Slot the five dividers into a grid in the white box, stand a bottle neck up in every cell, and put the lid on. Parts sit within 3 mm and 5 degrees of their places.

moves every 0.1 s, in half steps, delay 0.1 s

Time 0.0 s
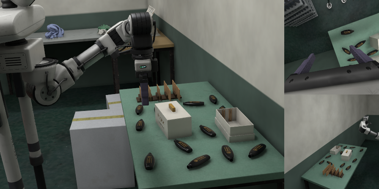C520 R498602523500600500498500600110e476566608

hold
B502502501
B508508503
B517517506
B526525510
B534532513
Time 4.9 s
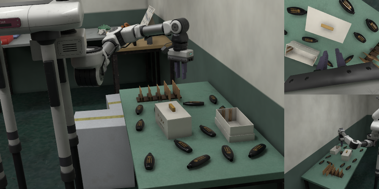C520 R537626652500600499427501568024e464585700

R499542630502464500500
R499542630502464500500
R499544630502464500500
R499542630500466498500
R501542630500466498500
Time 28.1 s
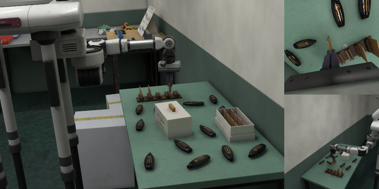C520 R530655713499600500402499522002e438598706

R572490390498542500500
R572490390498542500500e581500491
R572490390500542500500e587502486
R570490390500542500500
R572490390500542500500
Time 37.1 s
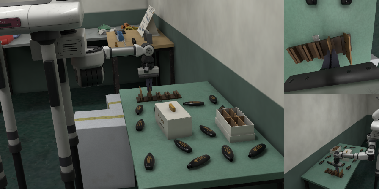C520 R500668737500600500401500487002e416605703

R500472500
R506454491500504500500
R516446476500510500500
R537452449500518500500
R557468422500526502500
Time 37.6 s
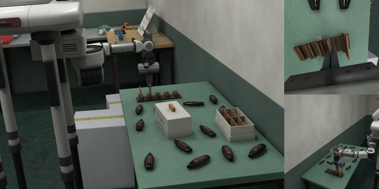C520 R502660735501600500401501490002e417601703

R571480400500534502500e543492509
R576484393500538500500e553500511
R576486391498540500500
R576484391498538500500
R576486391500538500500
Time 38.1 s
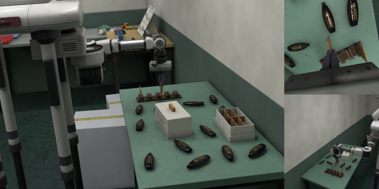C520 R519654711500600501402500519002e428598705

R578484391500538500500
R577484389498540500500
R576484391498538500500
R576484391500538500500
R578484391500538500500
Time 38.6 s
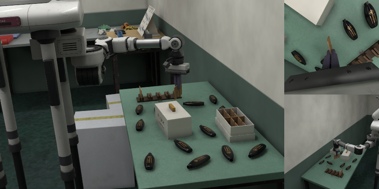C520 R538650683500600500414500550002e450595705

R579484389498538498500
R578484391498538498500
R576484391500538498500
R576484391500538500500
R576484391500538500500
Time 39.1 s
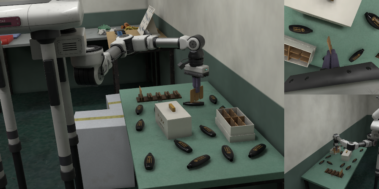C520 R558646656500600500435500576002e477593697

R578486391500540500500
R578486391500540498500
R578484391498538498500
R576494391498538498500
R576512393500538498500
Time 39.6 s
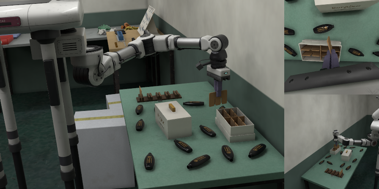C520 R577642628500600500465500594002e503591679

R566532407500532498500
R550544431500524498500
R531538460500514498500
R515520484
R505506497500502500500
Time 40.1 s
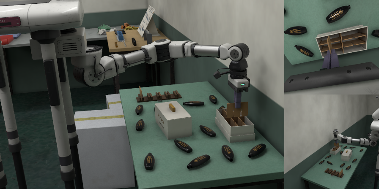C520 R592649607500600500489500599002e518595660

hold
hold
R500508502
R500514500
R500520500
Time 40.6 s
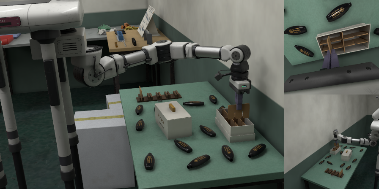C520 R592650606500600500490500599002e519596659

R500522498
R500528500
R500532500
R500540500
R500546500
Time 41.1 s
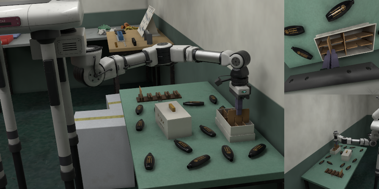C520 R592656606500600500490500599002e519599659

R498546500
R498542500
R500534500
R500526500
R500514500
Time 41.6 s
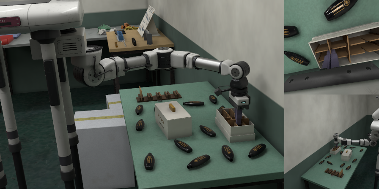C520 R592667606500600500490500599002e519604660

R500508500
hold
R500502500
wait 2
R500502500498500502512
hold
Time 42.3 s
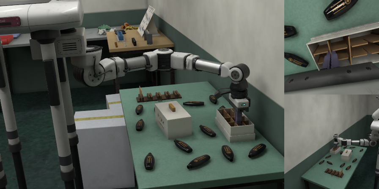C520 R592669606500600500490500599002e519605660

hold
hold
hold
R500500500
R500488500
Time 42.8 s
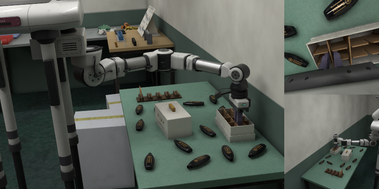C520 R592669606499600499490501599014e519605660

R500466500
R492448509500496500500
R480444525502490500500e481480529
R459456552502482500510e460482558
R437478579500472500500
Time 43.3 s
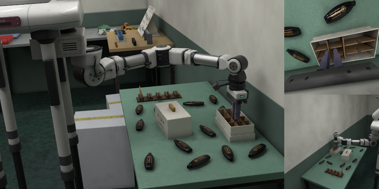C520 R589659610499600500485500599014e517601662

R421494601500466500500
R414498608500462500500
R412498609500462502500
R412500609500460502500
R412500609500460502500
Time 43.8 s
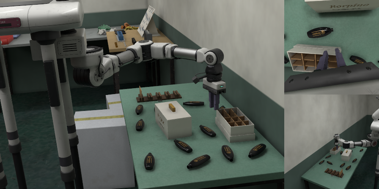C520 R569657635500600500456500590024e497599685

R412500609500460502500
R412498609500462502500
R412498609500462500500e381502548
R412498609500462500500e378506539
R412500607500462502500
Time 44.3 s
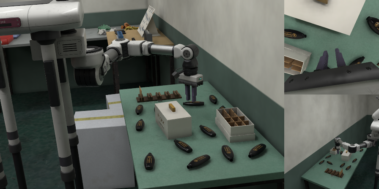C520 R547657662501600500429501570024e468598701

R414500608500462502500
R414500608502462502500
R412498609502460500500
R412498607500462500500
R414498608500462500500
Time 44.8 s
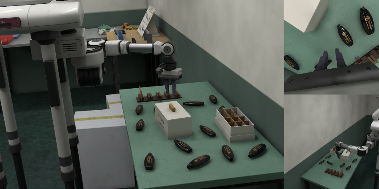C520 R525657690500600500409500542024e438598706

R414498608500462502500
R414500610500462502500
R412498609500462500500
R414498608502462500500
R414498606502462500500
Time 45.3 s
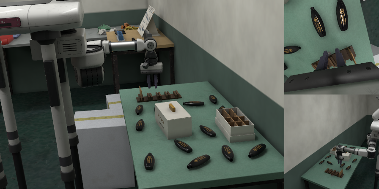C520 R503656717501600499401501510024e415598702

R426500593502466500500
R442500572500474500500
R465500543500486500500
R485500518e492506497
R497500504502498500500e498508500
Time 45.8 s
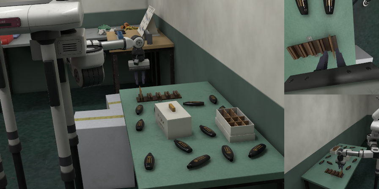C520 R488656735501600500401501488024e405598699

hold
hold
R500518500
R502534500500500502500
R502548500
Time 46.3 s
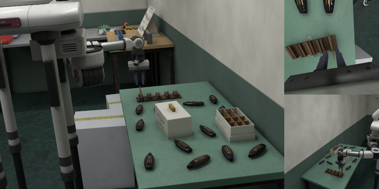C520 R488658735501600500401501487024e405599698

R500546500
R500538500
R500526500500500500476
R500514500
R500506500
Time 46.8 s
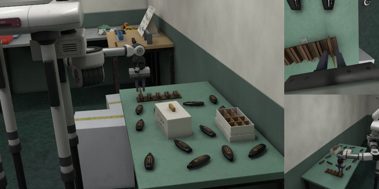C520 R488667736500600500401500487024e405604699

hold
hold
hold
R500496500
R500480500
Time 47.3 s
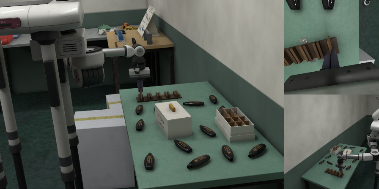C520 R488668735500600500401500487002e405604699

R502464498
R514450486500506500500
R531450469500514500500
R556462444500526500500
R575480421500534500500
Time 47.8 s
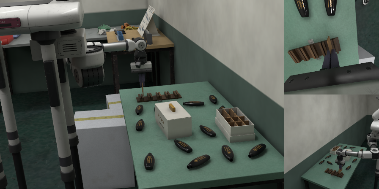C520 R492658731500600501400500493002e407600699

R590490409500540500500
R594490406500542500500
R594490404498542500500
R592490403498542500500
R592490403498542500500
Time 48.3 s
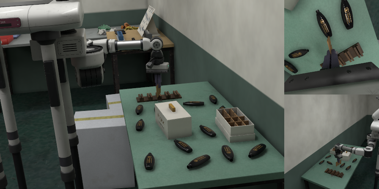C520 R515655708500600500404500528002e422597704

R594488404500542500500
R594488404500542500500
R594490406498542500500
R594490406498542498500
R594490404500542498500
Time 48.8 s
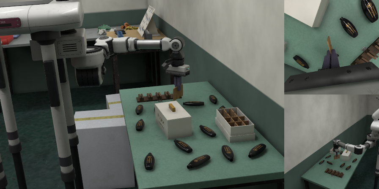C520 R539652684499600500421499561002e448595705

R592490403500542498500
R592490405500542500500
R592490405498542500500
R594488404500542500500
R594490404500542498500
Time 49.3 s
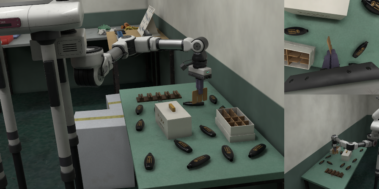C520 R562649660499600499449500586002e477594697

R594490406500542498500
R592492407498542498500
R587494411498540498500
R570504428500530498500
R550514451500520498500
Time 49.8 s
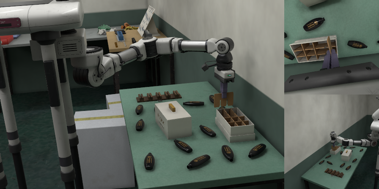C520 R585647636499600499483501599002e503594679

R526514478500510498500
R509506493500504500500
hold
hold
hold
R498508500
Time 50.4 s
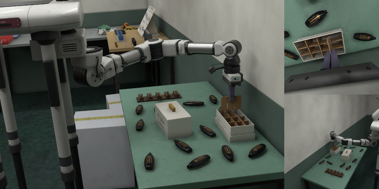C520 R590649631499600500489500599002e509595672

R498514500502500498500
R498520500
R500522500
R500528500
R500532500
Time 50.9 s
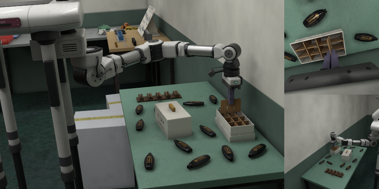C520 R590653631500600501489499599002e509597673

R498540500
R500546500
R500548500
R500544500
R500534500
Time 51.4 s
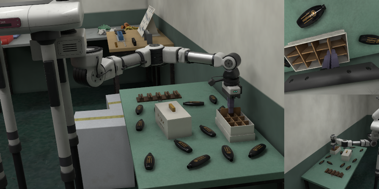C520 R590664631500600501489499599002e509602673

R500524502
R500514500
R500508500
hold
hold
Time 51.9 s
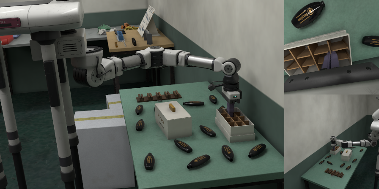C520 R589669631500600501489499599002e509605673

R500502500500500500512
hold
hold
hold
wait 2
R500486500
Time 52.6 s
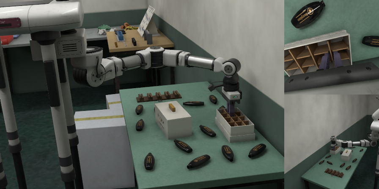C520 R589669631500600501489499599014e509605673

R500464500
R501448494500490500500
R501444484502476498500e503478494
R499458465503454494516
R498480447505428493500
